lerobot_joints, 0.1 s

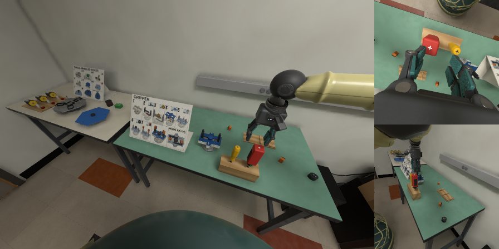R joints 130 51 63 127 113 80 -105, 560 -173 268, 1 1 -100, 11 99 1, 58. Torso joints 602. Base. Camera 131 21 659, 72 20 -66, 26 -97 0
{"j1.pos": 129.9, "j2.pos": 50.9, "j3.pos": 63.3, "j4.pos": 127.1, "j5.pos": 112.5, "j6.pos": 79.9, "j7.pos": -105.0, "grip.pos": 51, "t1.pos": 602.4, "forward.pos": 0.0, "left.pos": 0.0, "turn_left.pos": 0.0}

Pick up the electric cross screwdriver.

{"j1.pos": 130.4, "j2.pos": 53.3, "j3.pos": 62.6, "j4.pos": 129.4, "j5.pos": 111.7, "j6.pos": 80.8, "j7.pos": -106.0, "grip.pos": 51, "t1.pos": 602.5, "forward.pos": 0.1, "left.pos": 0.0, "turn_left.pos": 0.0}
